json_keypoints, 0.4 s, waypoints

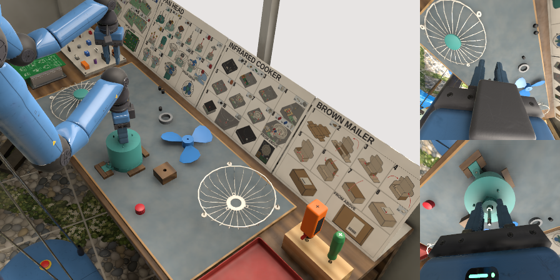R 434 1 128, 0 0 -100, 37 93 0, 30. L 572 289 209, -1 -1 -100, 77 -64 0, 24. Base. Camera -18 -973 1131, 46 55 -70, 78 -62 3
{"right": {"points": [434.1, 0.1, 248.2, 425.0, -22.7, 128.1, 443.7, 23.8, 128.3]}, "left": {"points": [572.7, 289.6, 329.0, 589.0, 274.4, 209.0, 554.9, 302.9, 209.0]}, "base": [0.0, 0.0, 0.000]}

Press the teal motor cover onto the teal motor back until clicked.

{"right": {"points": [434.6, 0.2, 238.9, 431.3, -8.6, 118.9, 438.7, 10.0, 119.0]}, "left": {"points": [572.8, 289.7, 329.2, 589.0, 274.4, 209.2, 555.0, 302.9, 209.2]}, "base": [-0.1, 0.0, 0.000]}
